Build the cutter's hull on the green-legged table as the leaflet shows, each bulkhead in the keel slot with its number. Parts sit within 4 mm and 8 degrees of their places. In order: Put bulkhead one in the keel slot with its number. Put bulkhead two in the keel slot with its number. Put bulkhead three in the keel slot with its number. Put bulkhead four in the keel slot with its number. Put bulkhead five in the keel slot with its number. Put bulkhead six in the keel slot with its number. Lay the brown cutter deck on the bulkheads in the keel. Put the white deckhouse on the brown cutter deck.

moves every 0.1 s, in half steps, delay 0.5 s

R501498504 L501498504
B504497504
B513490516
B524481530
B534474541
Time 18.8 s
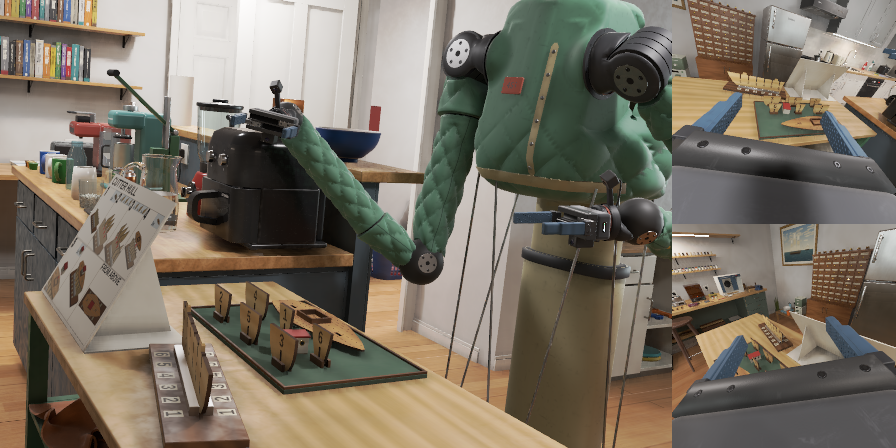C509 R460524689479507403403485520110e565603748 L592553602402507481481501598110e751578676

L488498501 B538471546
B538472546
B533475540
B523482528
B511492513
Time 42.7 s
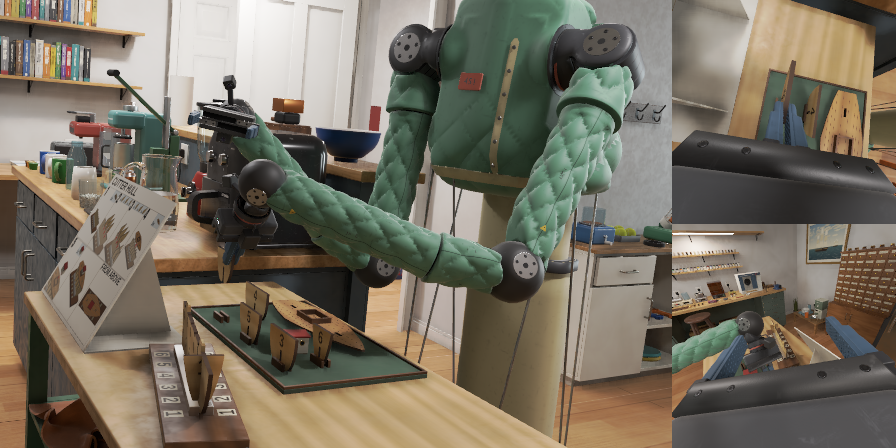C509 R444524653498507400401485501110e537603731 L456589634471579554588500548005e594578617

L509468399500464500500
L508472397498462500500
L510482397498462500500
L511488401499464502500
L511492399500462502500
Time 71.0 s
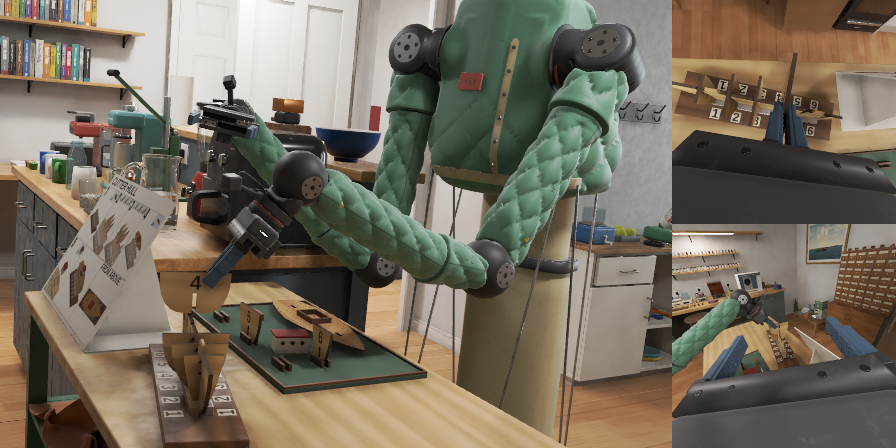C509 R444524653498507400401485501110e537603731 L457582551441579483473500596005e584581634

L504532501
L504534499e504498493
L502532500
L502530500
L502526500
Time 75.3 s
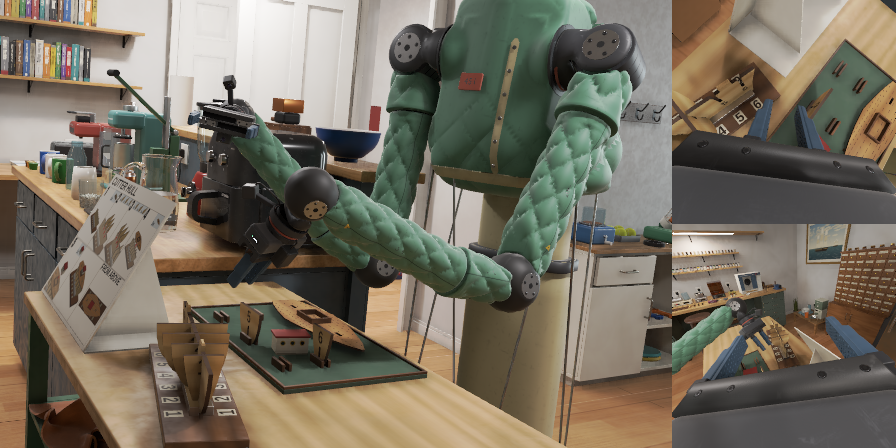C509 R444524653498507400401485501110e537603731 L467588588451579538562501579032e596586629

L512524524500518500500
L509524512500510500500
L505516505
hold
hold
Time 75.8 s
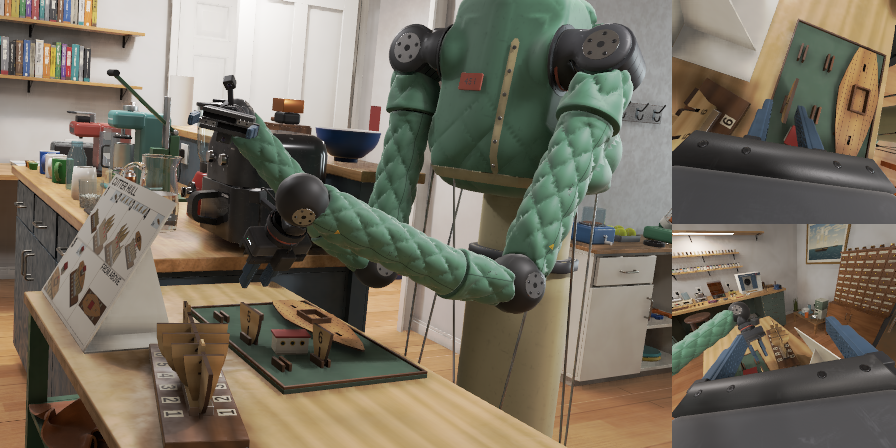C509 R444524653498507400401485501110e537603731 L472592600467579552584500554032e598586628

hold
L504510499
L504526499
L504542501
L502548501500502500500
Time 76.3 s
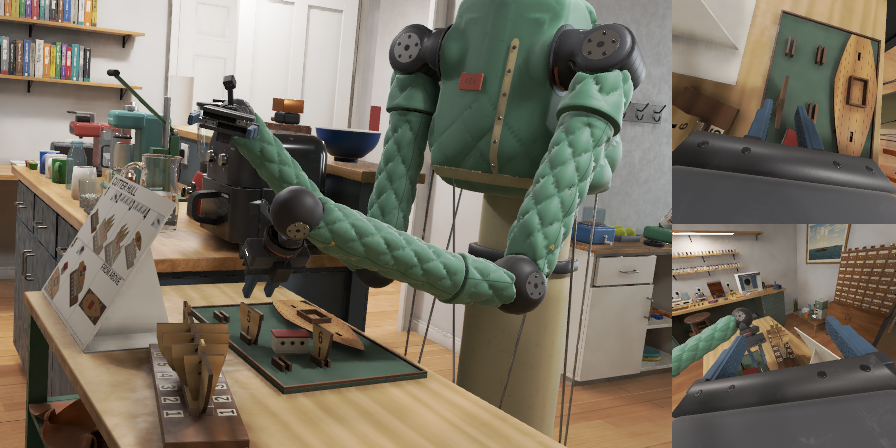C509 R444524653498507400401485501110e537603731 L473597603470579554587500549032e598586628

L504542501
L502528500
L502514500
L502502500500500500500
L504496501
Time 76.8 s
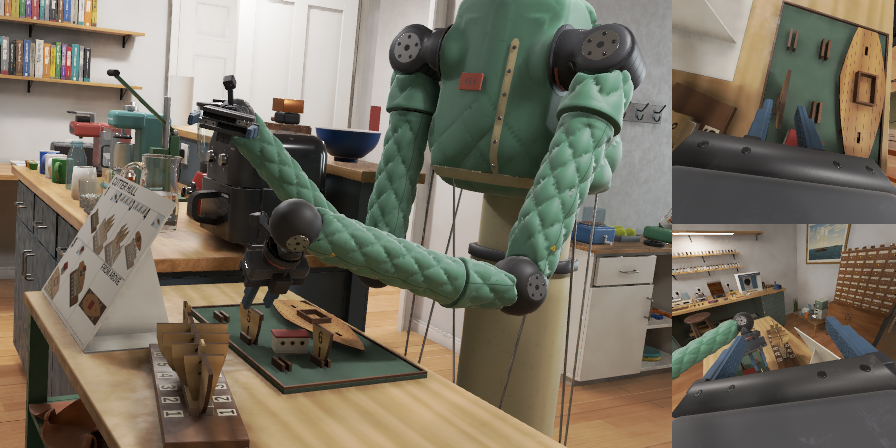C509 R444524653498507400401485501110e537603731 L473605603471579554588500548032e600587629

L504496501500500500468
hold
L502496500
hold
hold
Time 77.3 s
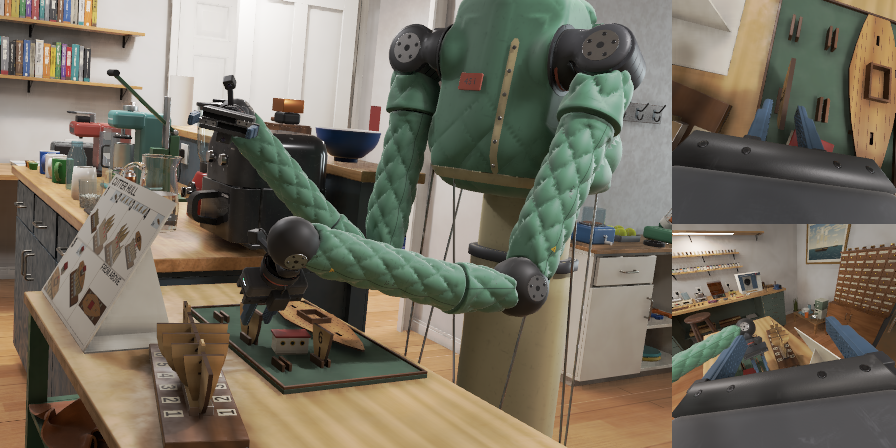C509 R444524653498507400401485501110e537603731 L473609603471579554588499548032e600588630

hold
hold
hold
hold
hold
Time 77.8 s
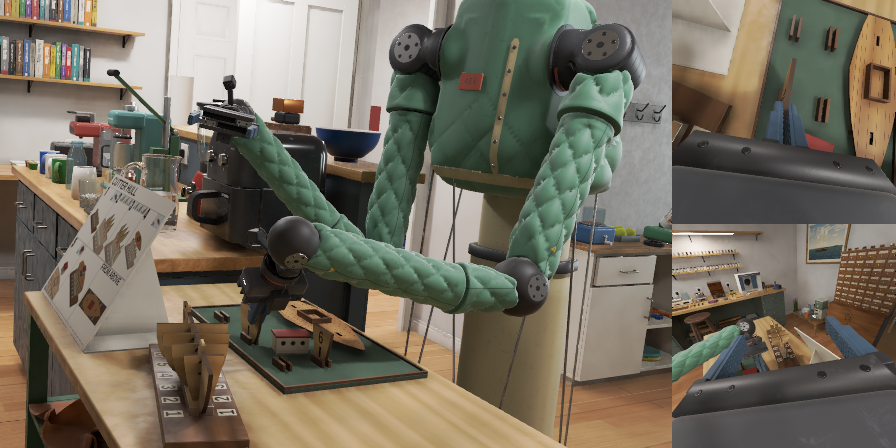C509 R444524653498507400401485501110e537603731 L473609603471579554588499548005e600588630

hold
L502494501
L502484501
L502468500
L504448499
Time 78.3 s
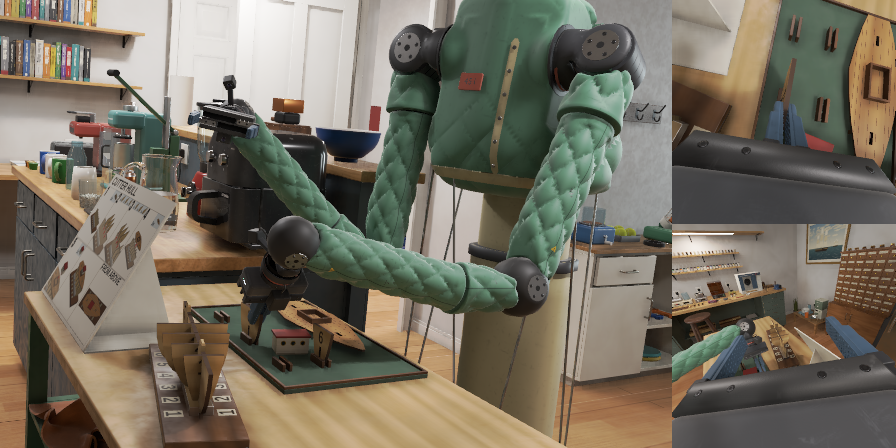C509 R444524653498507400401485501110e537603731 L473609603471579554588499548005e600588630

L502430500e485482479
L502430501e492478465
L502436501e499474453
L504452499e501478454
L504466499e500480465
L504484501e497488480
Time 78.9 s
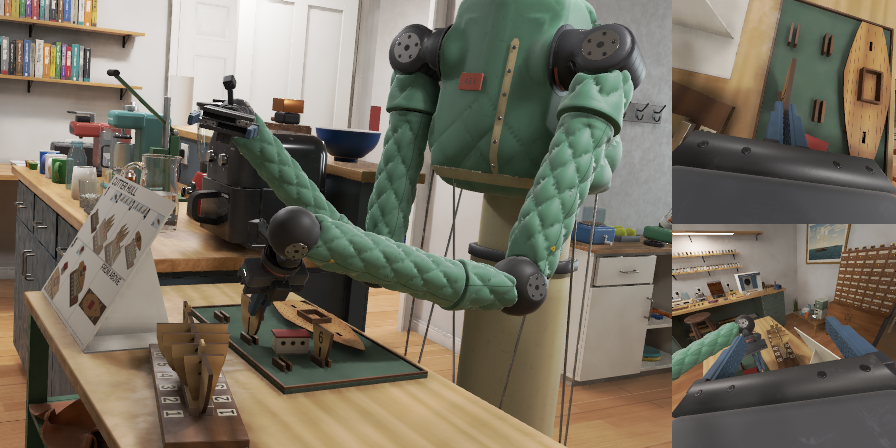C509 R444524653498507400401485501110e537603731 L473602603471579554588499548005e599586628

hold
L502496501
hold
hold
hold
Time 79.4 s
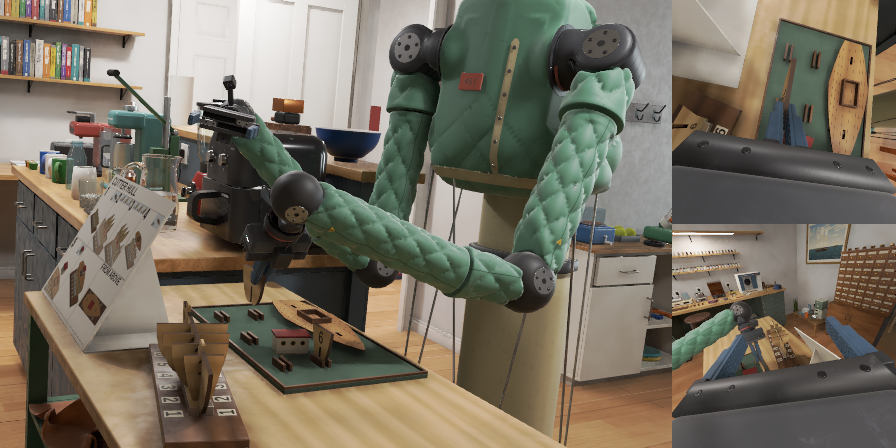C509 R444524652498507400401485501110e537603731 L473589602471579554588499548005e601582619

L499488496500494500500
L495480489500488500500
L491468480500480500500
L487460472500472500500
L484458469500466500500
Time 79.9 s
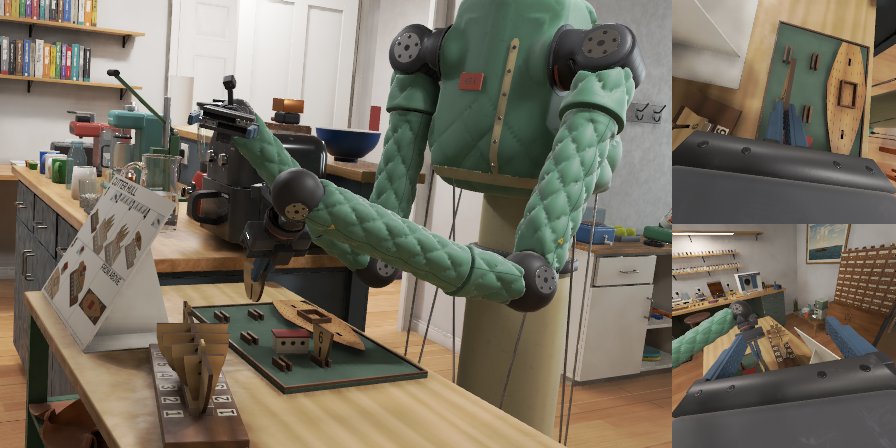C509 R444524653498507400401485501110e537603731 L473589603471579554588499548005e601582619

L484462467500464502500
L483468463500462502500
L483476463498464500500
L483482463498464500500
L482488461498462500500
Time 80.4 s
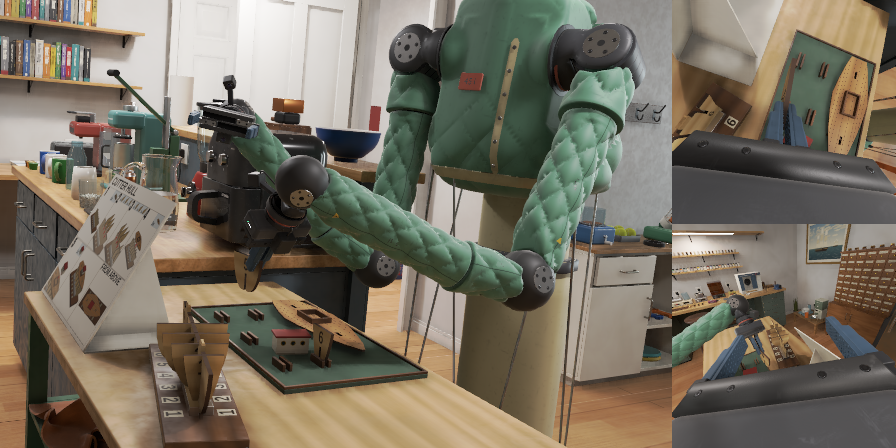C509 R444524653498507400401485501110e537603731 L470581597461579548577499564005e599582620

L485494463500462500500
L485494463500462502500
L485496463499462502500
L485496463498462500500
L485498463498464500500
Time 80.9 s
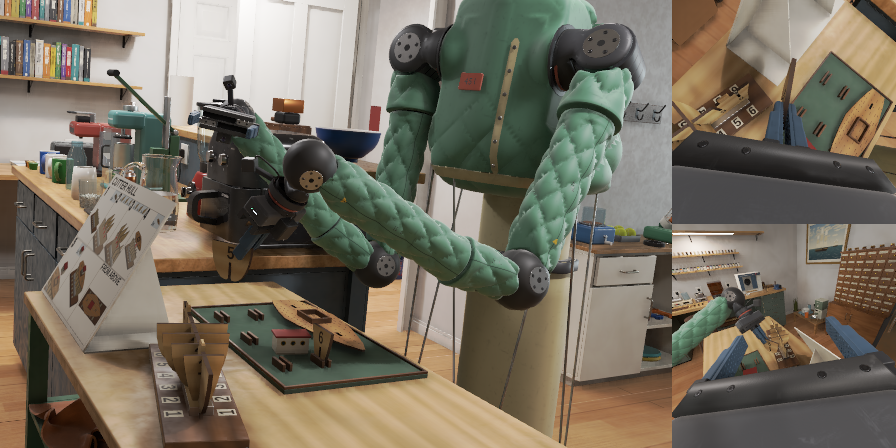C509 R444524653498507400401485501110e537603731 L464576587447579532551499586005e597582622

L485498463500464500500e483494506
L486500460500462500500
L486498460498462500500
L487498464498464500500e464496529
L488498466498466500500e453496544
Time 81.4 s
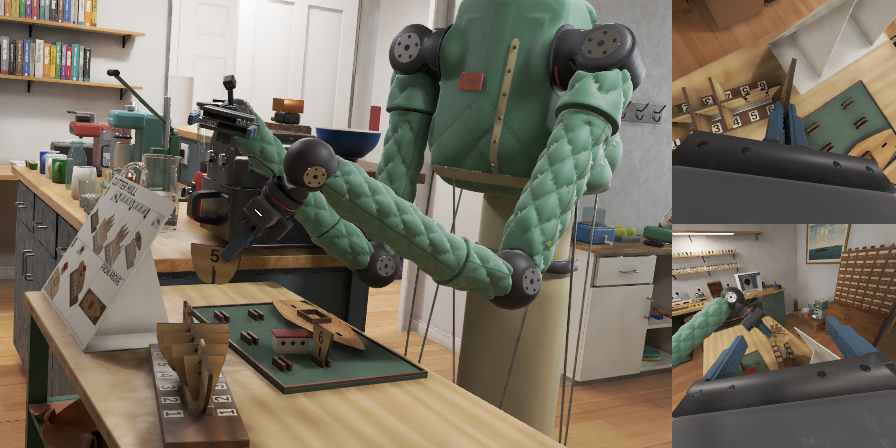C509 R444524653498507400401485501110e537603731 L459576577439579512519500598005e594583626

L491504471498470500500e459494536
L494508477498474500500
L498514482500482500500
L500516490500492500500
hold
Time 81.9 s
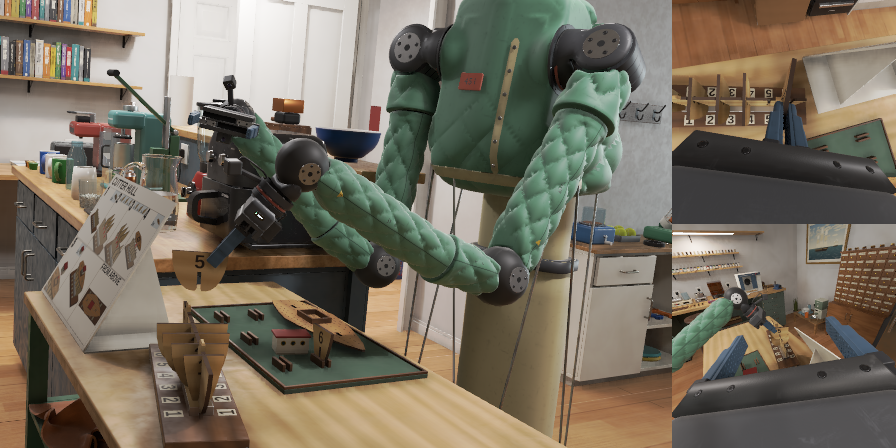C509 R444524652498507400401485501110e537603731 L455577566439579492487500599005e587583633

hold
L502496501
hold
hold
L504498501
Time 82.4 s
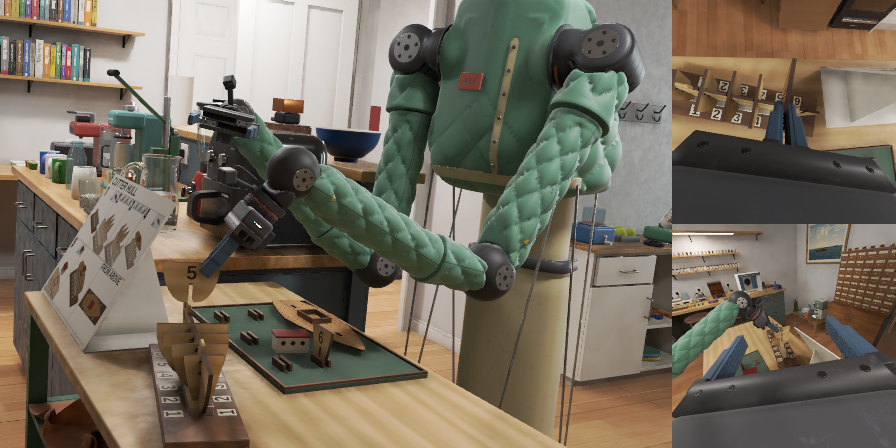C509 R444524652498507400401485501110e537603731 L454580562441579483473500596005e585583637

L504500501
hold
hold
hold
L502506501500498500500
L505516503
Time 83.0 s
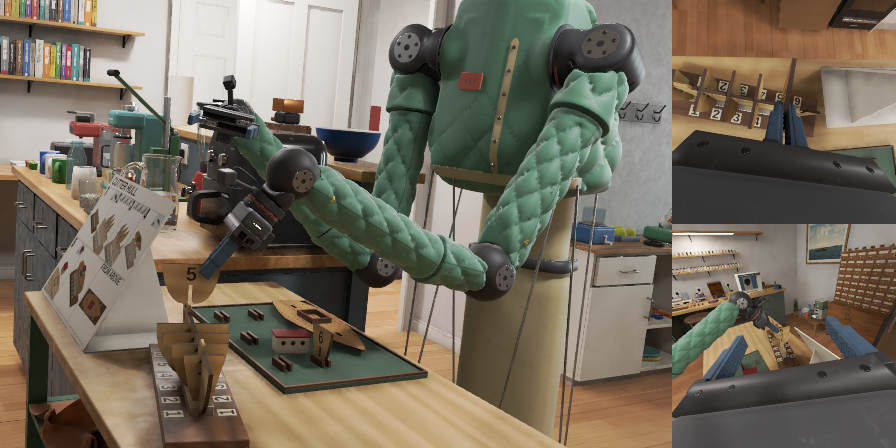C509 R444524653498507400401485501110e537603731 L454581563441579483473500596005e585583637

L505524503
L504524501
L504528501
L504530501e505502497
L502532501e505502495
L502534500e503500497
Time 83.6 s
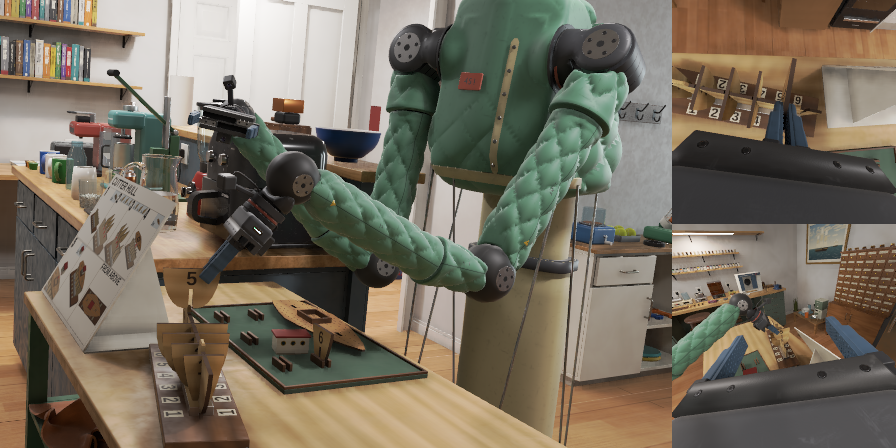C509 R444524653498507400401485501110e537603731 L454583563441579483473500596005e586584638

L502534500500500502500e500500502
L504532501e500500502
L504530501e500500498
L502524501e499498496
L502518501
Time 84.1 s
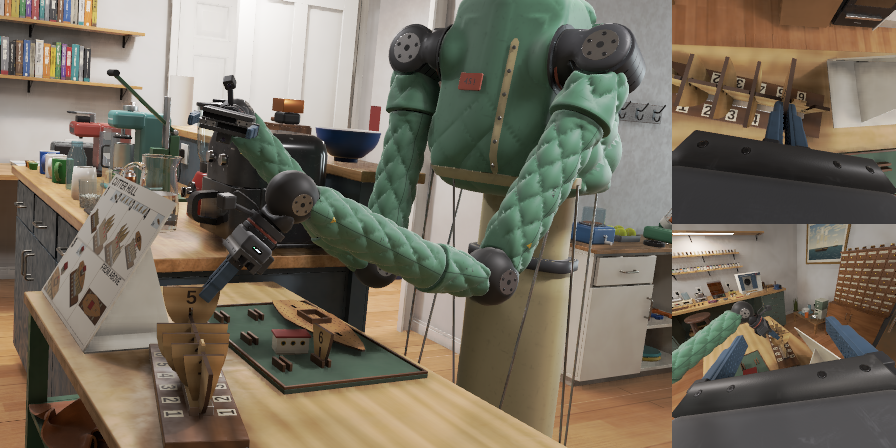C509 R444524653498507400401485501110e537603731 L454592563441579483473500596005e588586639

L504510501
L504504501500500500500
hold
L502500501
hold
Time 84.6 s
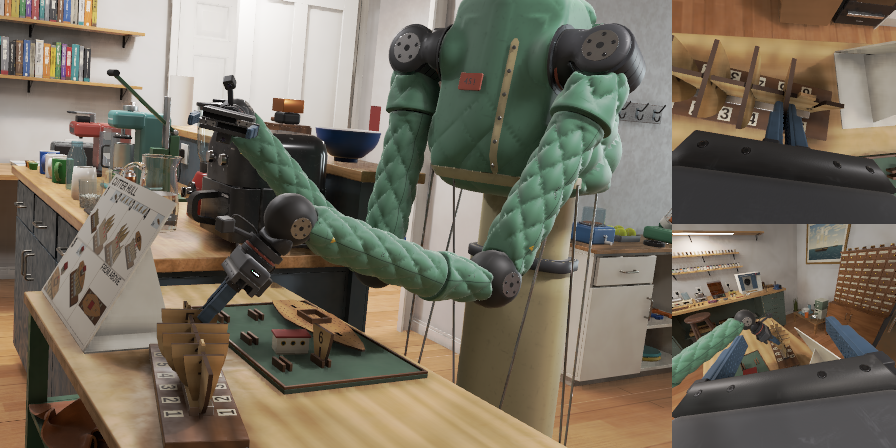C509 R444524653498507400401485501110e537603731 L454600563440578483472500596005e589587641

hold
L502500501500500498514
L504498501500500498517
hold
hold
hold
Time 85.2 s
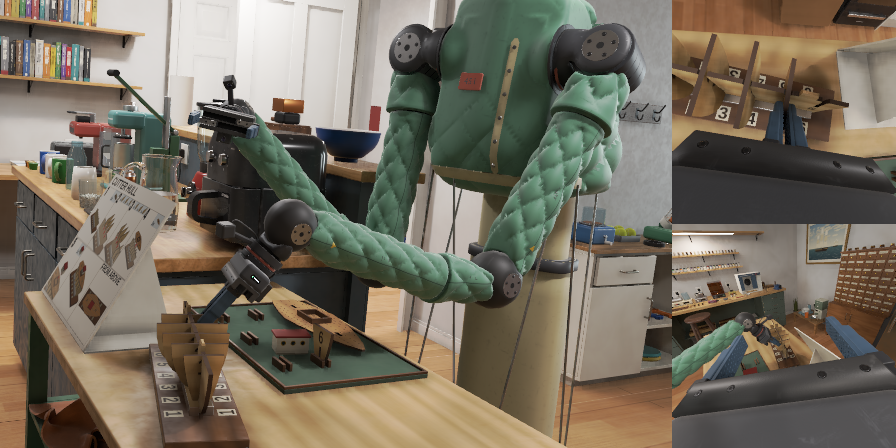C509 R444524653498507400401485501110e537603731 L454601563440578482472500596005e590588641

hold
L502496500
hold
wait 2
L502478501
L504458501500502502500
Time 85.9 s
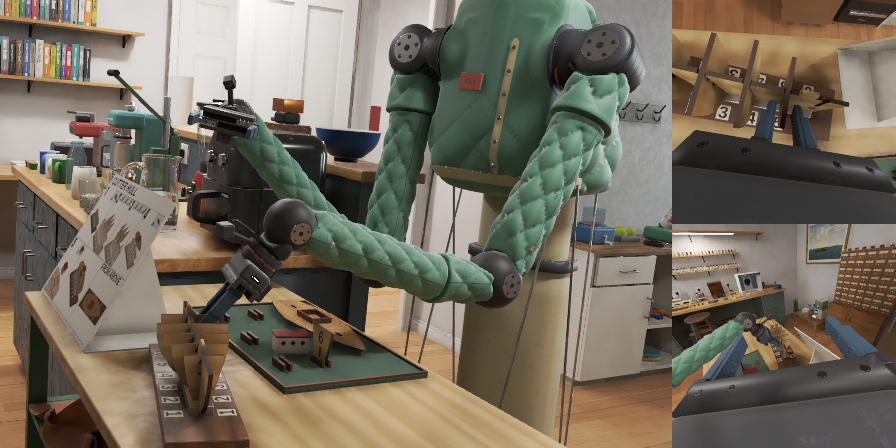C509 R444524653498507400401485501110e537603731 L454602563441579482472501596022e590588641

L511436504500508502500
L522428507500516500500e501488469
L536438512500526500500e517492461
L549464515500534500510e531500460
L556484518502540500500
L556492518502542500500
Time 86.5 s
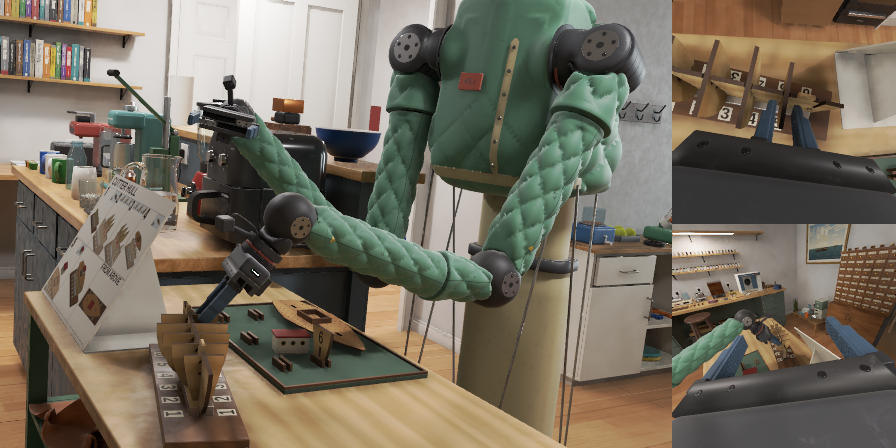C509 R444524653498507400401485501110e537603731 L454596563440578483473500596022e589587640

L556496519500542500500
L554498520500540500500
L556502519502540500500
L558500519502542500500
L558502517502542500500
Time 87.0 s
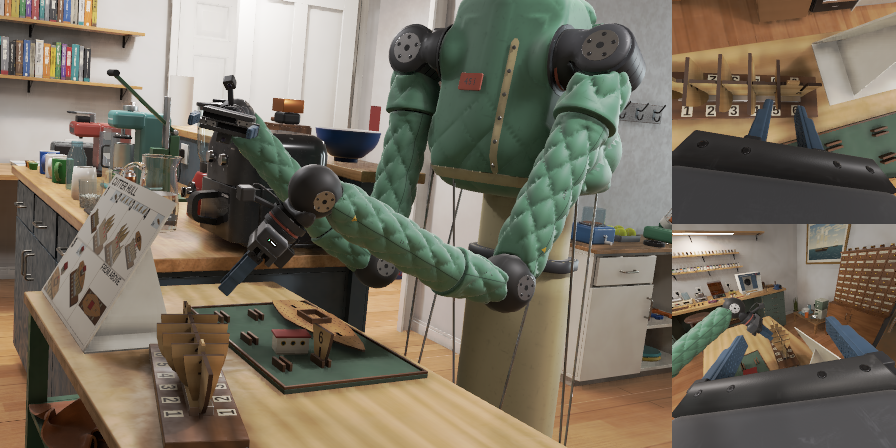C509 R444524652498507400401485501110e537603731 L465586567438579500500500600032e598588632

L560504517500542500500e536492463
L558504519500540500500
L560504517500540500500
L558506517502540500500
L558508517502542500500
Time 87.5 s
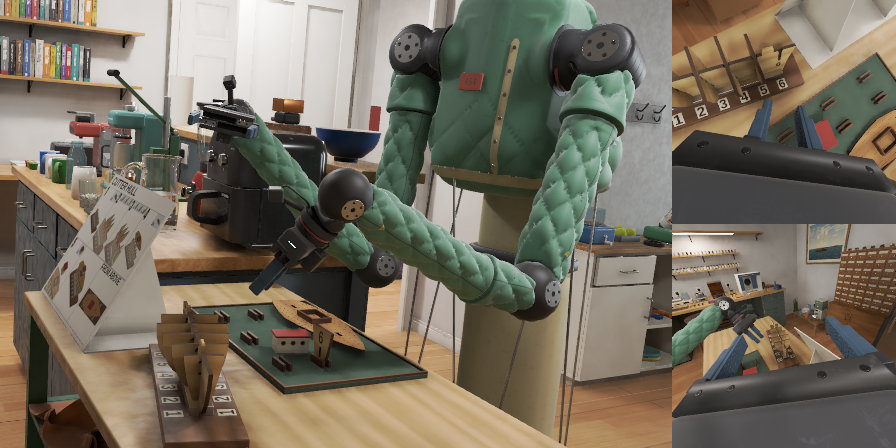C509 R444524653498507400401485501110e537603731 L479586572442579522536500593032e609589625

L558508517502540500500e544480444
L557512515500540500500e562468423
L554518512500534500500e560464426
L544522510502528500500e546466442
L529524508502518500500e532472453
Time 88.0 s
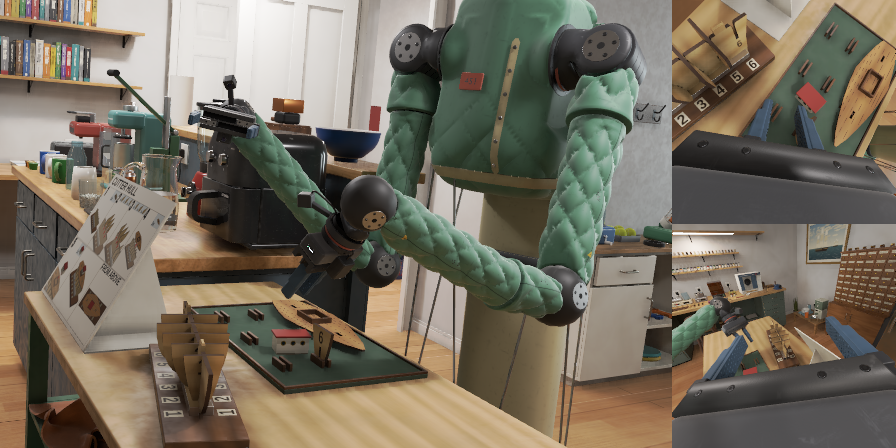C509 R444524652498507400401485501110e537603731 L493588576454579541567500574032e619588619

L514524505500510500500e516482473
L507516502
hold
L500498502
hold
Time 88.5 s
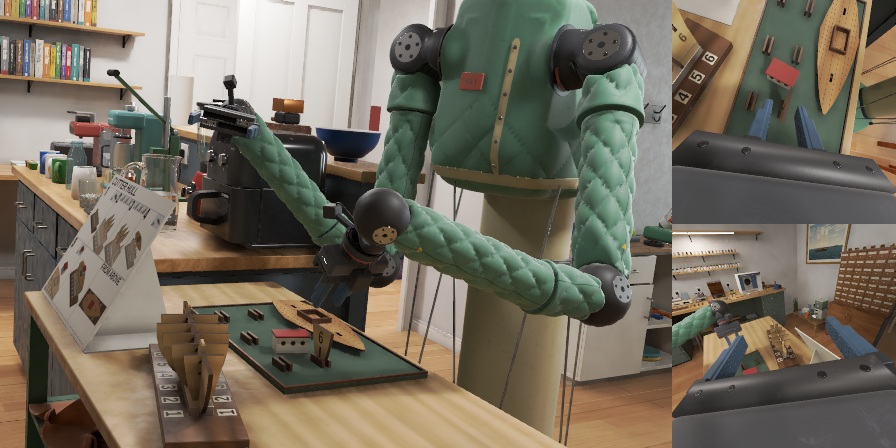C509 R444524652498507400401485501110e537603731 L506593579469579553586500551032e634581603

hold
hold
hold
L499498502
hold
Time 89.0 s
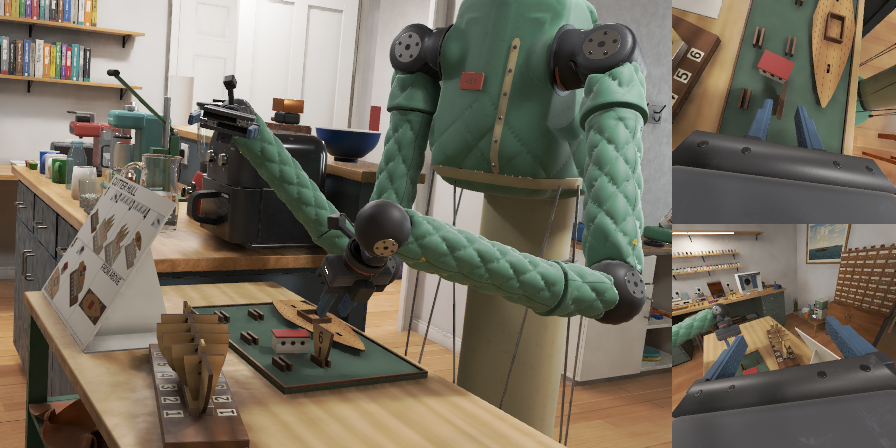C509 R444524652498507400401485501110e537603731 L507596580470579554588500548032e635580602

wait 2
L500510502
L500526502
L501540504
L500548502
L500540502
L500530502
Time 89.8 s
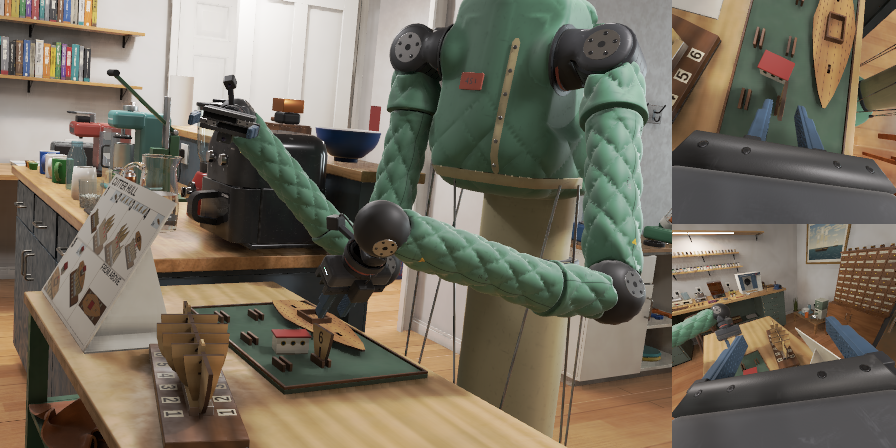C509 R444524652498507400401485501110e537603731 L507597580470579554588500548032e635580602

hold
L500502502
L500498502500500500468
hold
hold
